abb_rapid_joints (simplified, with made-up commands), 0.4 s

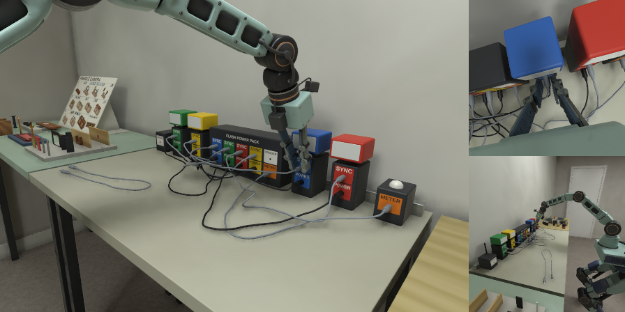R joints 21 48 4 62 7 45 -23, 752 -198 96, 44 0 -90, 1 -100 0, 22. Torso joints 222. Base. Camera 115 -564 312, 71 65 -27, 68 -74 2
MoveAbsJ [20.7,47.8,4.5,62.1,6.9,45.3,-22.8], v10, fine, tool0;
g_MoveTo 21.8;
Set_torso [222.2];
Set_base [0.0,0.0,0.0];

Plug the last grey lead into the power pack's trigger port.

MoveAbsJ [21.7,41.5,5.6,69.8,7.2,44.5,-24.7], v100, fine, tool0;
Set_base [0.3,0.0,0.0];
